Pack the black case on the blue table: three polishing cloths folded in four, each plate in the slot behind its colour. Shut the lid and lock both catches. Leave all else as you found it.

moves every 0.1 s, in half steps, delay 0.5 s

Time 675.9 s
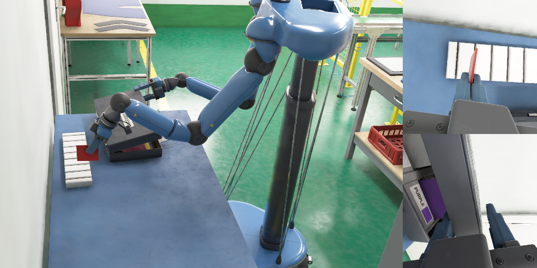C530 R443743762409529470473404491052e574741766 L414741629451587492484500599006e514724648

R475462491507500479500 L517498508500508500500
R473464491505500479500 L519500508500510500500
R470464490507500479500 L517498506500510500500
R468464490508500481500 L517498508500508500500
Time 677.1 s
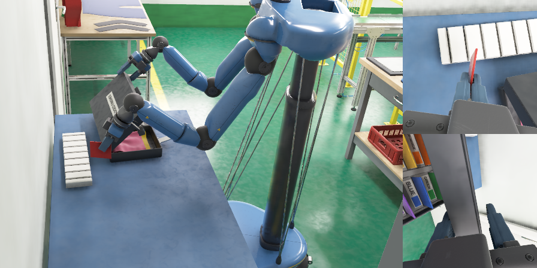C530 R427720756430568477435427479052e534728767 L426740634450587502504500600006e522729648

R456484485504500485500 L517500508500508500500
R456486485502500488500 L517500506502508500500
R456486485503500492500 L515500506502510500500
R454488484501500496500 L515500508500508500500
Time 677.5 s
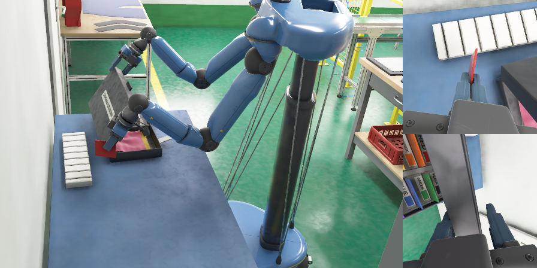C530 R419714754439577480427436476052e520718765 L430740636450586505511501599006e525731648

R452490484502500498500 L517500510500508500500
R450494484 L517498510500510500500
R450496484500500500500 L519498506500510500500
R454498486 L519498506500508500500
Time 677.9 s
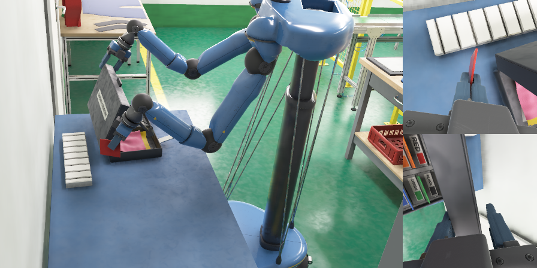C530 R409710751448584483421445474052e508706763 L434740637451587509518500598006e528732648

R458500485500500500500 L519500508500508500500
R464502488 L519498510500510500500
R468502490500500500500 L519498508500510500500
R473502493 L519498508500508500500
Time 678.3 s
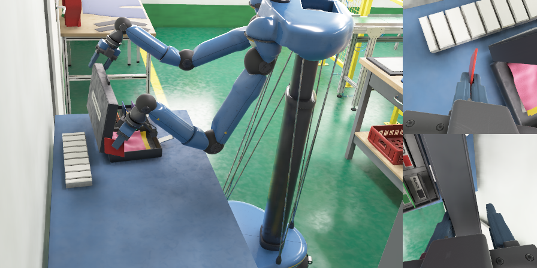C530 R398709747450585484419448473052e501694761 L438740639451586512525500597006e530734649

R481500494 L517498508500508500500
R487500496500502500500 L515498506500508500500
R492500497 L511498505
L506500501500502498500
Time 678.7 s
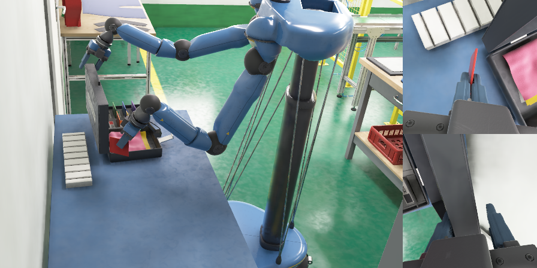C530 R389709744451586484419449473052e495682759 L442739641452587516531500595006e533735649

hold
hold
hold
hold
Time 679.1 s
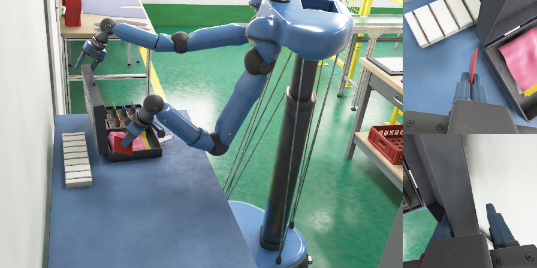C530 R385710743452586484418449474052e493673758 L446739642453586518537500593006e535736649

hold
hold
L496498517500508502500
L490500535500516502500
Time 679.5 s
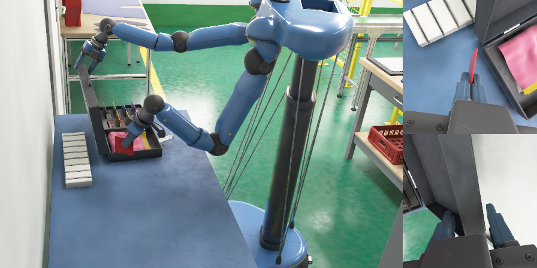C530 R385710743451586484418449474052e492672758 L446739642454587518537500593006e535736649

L486502552500522500500
L482502563500528500500
L480502567500530500500
L482502567500530500500
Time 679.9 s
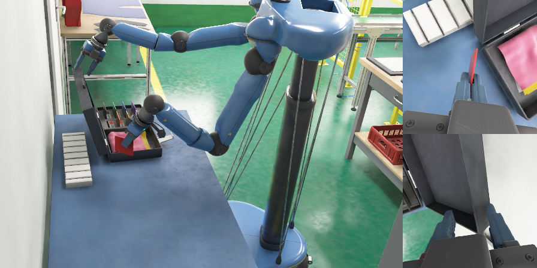C530 R385710743451586484418449474052e492672758 L446739643454587519538500592006e535736649

L482502567502532500500
L482500567502532500500
L482500567500530500500
L482502567500530500500
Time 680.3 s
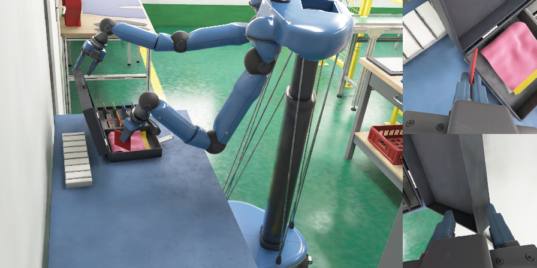C530 R385710743451586484418449474052e492672758 L442740657459587528557501582006e531734652

L480504563500528500500
L478504561500526500500
L474506562500524502500
L469508560500522502500
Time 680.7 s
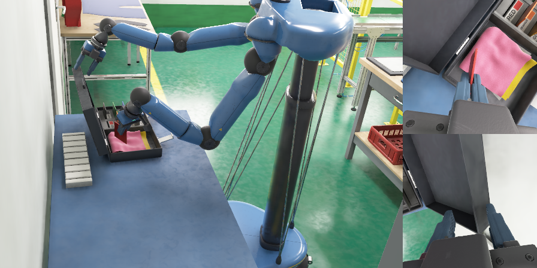C530 R385710743451586484418449474052e492672758 L438741670466587536573500568006e527732654

L467508559500520500500
L467508559502518500500
L469508558502516500500
L473510560500512502500
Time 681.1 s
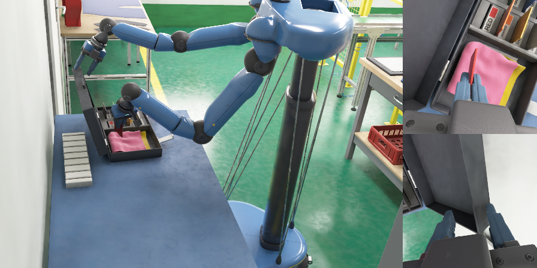C530 R385710743451586484418449474052e492672758 L433742685475587543586500551006e520729658

L476512562500506502500
L478514561
L477516559
L479520557
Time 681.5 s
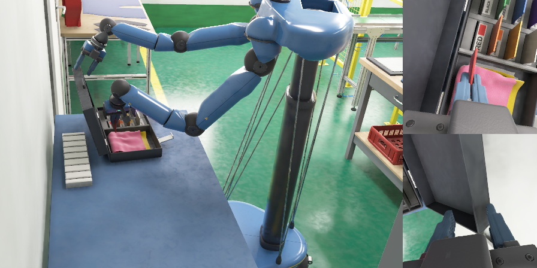C530 R385710743451586484418449474052e492672758 L426744698482587546593499537006e512723663

L487522540
L495524521
L497514508
L500514502
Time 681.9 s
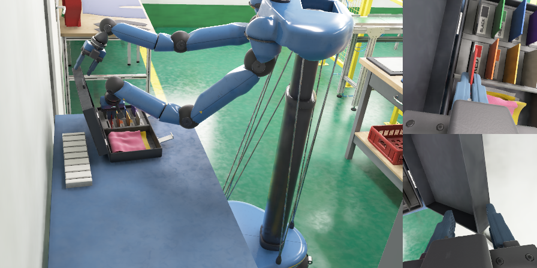C530 R385710743451586484418449474052e492672758 L420747712484587547594500533006e506718669

hold
hold
L502506500
L502500498
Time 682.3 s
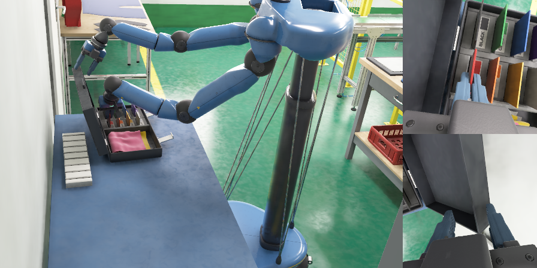C530 R385710743451586484418449474052e492672758 L418751720483587547594500533006e504715673

L502496498
L502494498
L500494502504500501500
L498496502506500503500
